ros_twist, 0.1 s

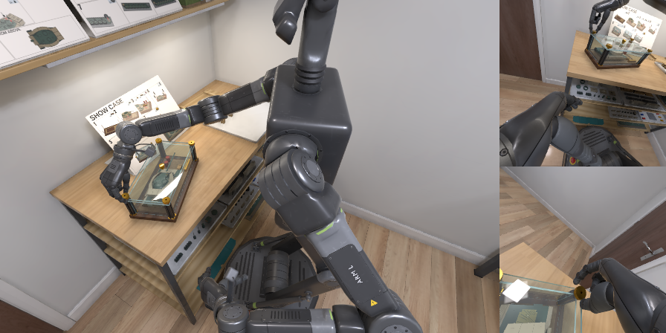R 547 74 128, 3 3 -100, 31 95 4, 7, tips 0 32 125, 31 63 125, 6 45 69, -10 42 62, -21 41 56. L 154 259 54, -21 -73 -66, -97 9 21, 96, tips 15 12 123, 21 -106 124, 4 -106 125, -13 -107 122, -28 -104 102. Base. Camera 43 551 804, 10 -71 -70, -99 -15 1

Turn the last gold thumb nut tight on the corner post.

right_twist: {linear: {x: 0.000, y: 0.000, z: 0.000}, angular: {x: 0.00, y: 0.00, z: 0.00}}
right_gripper: {position: 0.000}
right_thumb: {thumb_x: 0.047, thumb_y: 0.051, thumb_z: -0.009}
right_index: {index_x: -0.033, index_y: -0.059, index_z: -0.016}
right_middle: {middle_x: 0.000, middle_y: 0.000, middle_z: 0.000}
right_ring: {ring_x: 0.000, ring_y: 0.000, ring_z: 0.000}
right_little: {little_x: 0.000, little_y: 0.000, little_z: 0.000}
left_twist: {linear: {x: 0.000, y: 0.000, z: 0.000}, angular: {x: 0.00, y: 0.00, z: 0.00}}
left_gripper: {position: 0.096}
left_thumb: {thumb_x: 0.000, thumb_y: 0.000, thumb_z: 0.000}
left_index: {index_x: 0.000, index_y: 0.000, index_z: 0.000}
left_middle: {middle_x: 0.000, middle_y: 0.000, middle_z: 0.000}
left_ring: {ring_x: 0.000, ring_y: 0.000, ring_z: 0.000}
left_little: {little_x: 0.000, little_y: 0.000, little_z: 0.000}
cmd_vel: {linear: {x: 0.000, y: 0.000}, angular: {z: 0.00}}
